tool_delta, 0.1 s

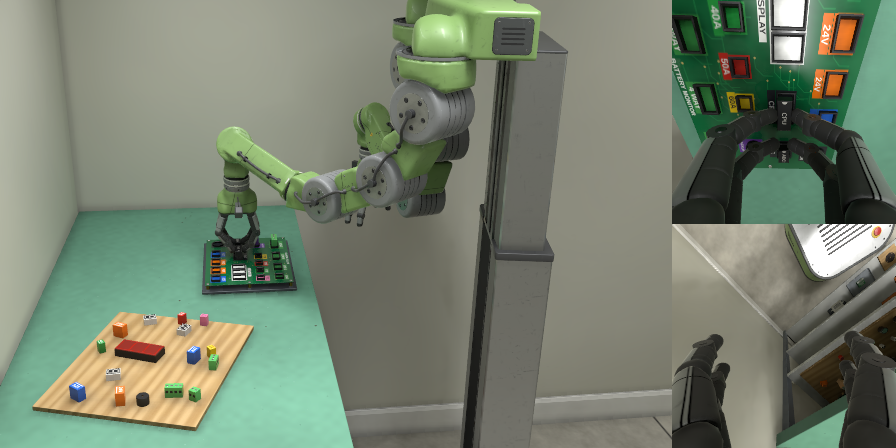R 100 762 2022, 0 100 0, -54 0 -84, 126, tips 18 -74 147, 18 74 147, -18 74 147, -18 -74 147. L -221 758 1781, -1 99 10, -99 0 -13, 12, tips 18 14 146, 18 -14 147, -18 -12 145, -18 12 145. Base. Camera 805, 1 37 93, 100 -2 0

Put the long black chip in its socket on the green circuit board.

R500500500 L500501502500500500488t500491497i500513495m500510497r500490497 B500500500
